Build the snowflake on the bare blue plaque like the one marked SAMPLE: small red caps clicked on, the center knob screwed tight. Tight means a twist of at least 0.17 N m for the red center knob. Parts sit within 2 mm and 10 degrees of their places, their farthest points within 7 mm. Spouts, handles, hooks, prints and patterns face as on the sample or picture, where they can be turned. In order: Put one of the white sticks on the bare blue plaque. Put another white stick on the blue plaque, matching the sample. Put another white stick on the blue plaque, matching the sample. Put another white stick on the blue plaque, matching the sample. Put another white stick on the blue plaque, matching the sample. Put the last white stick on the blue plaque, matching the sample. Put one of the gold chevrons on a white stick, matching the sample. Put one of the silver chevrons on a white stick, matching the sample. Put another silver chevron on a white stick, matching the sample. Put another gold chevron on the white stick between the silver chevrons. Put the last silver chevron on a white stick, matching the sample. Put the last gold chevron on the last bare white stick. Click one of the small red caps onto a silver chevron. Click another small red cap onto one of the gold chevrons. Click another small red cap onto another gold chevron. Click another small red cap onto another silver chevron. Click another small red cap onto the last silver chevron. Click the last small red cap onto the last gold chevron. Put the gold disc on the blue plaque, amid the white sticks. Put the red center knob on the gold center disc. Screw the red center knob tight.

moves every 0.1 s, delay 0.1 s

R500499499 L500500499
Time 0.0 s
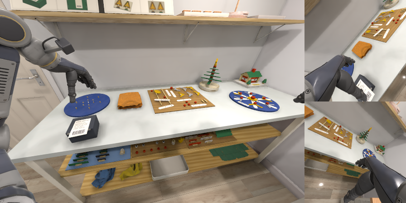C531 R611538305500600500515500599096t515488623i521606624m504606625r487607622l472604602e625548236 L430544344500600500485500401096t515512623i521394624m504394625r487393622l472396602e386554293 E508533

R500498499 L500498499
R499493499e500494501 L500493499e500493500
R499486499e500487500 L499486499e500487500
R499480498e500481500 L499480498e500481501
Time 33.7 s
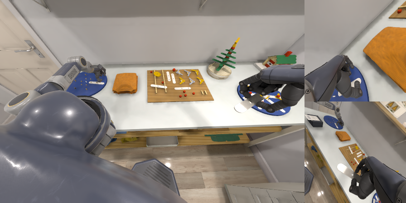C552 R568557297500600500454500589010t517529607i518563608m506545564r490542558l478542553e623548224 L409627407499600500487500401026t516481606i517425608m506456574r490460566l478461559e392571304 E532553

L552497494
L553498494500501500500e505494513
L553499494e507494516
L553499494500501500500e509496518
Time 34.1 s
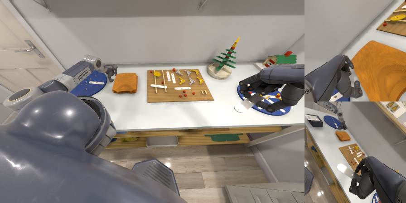C552 R568557297500600500454500589010t517529607i518563608m506545564r490542558l478542553e623548224 L432627404500600500486500401026t516481606i517425608m506456574r490460566l478461559e394569308 E532553

L552499494e512498521
L552499494500501499500
L552499494
L552499494500501500500e519502525
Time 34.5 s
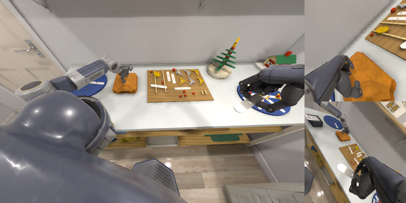C552 R568557297500600500454500589010t517529607i518563608m506545564r490542558l478542553e622548224 L455627402500600500485500401026t516481606i517425608m506456574r490460566l478461559e400570317 E532553

L552499494e522500527
L553499494500501500500e525501527
L553500494e528502527
L552501494500501500500e530502526
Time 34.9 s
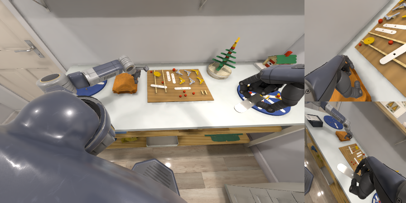C552 R568557297500600500454500589010t517529607i518563608m506545564r490542558l478542553e622548224 L478627400500600500483500401026t516481606i517425608m506456574r490460566l478461559e410570329 E532553

L551505494500502500500e534505525
L551508494e536506523
L547511494e536507520
L539511495e532507515
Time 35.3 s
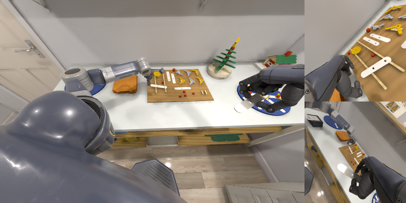C552 R568557297500600500454500589010t517529607i518563608m506545564r490542558l478542553e622548224 L500630397500600500481500402026t516481606i517425608m506456574r490460566l478461559e425572338 E532553

L528508496
Ri500496499 L517505497500501500500
hold
L501500499
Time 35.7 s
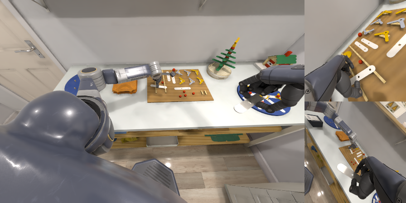C552 R568557297500600500454500589009t517529607i518563608m506545564r490542558l478542553e622548224 L511634396500600500481500402026t516481606i517425608m506456574r490460566l478461559e432574341 E532553

hold
hold
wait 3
L499499500
hold
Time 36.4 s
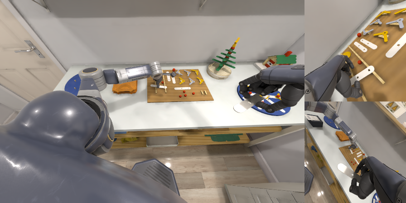C552 R568557297500600500454500589009t517529607i518563609m506545564r490542558l478542553e622548224 L511634396500600500481500402026t516481606i517425608m506456574r490460566l478461559e432574341 E532553

hold
hold
L500502499i500501499
L500506499t500498500i500503499m500500499r500500499l501500499
L500510499i500503500m500500501r500500501l501500500
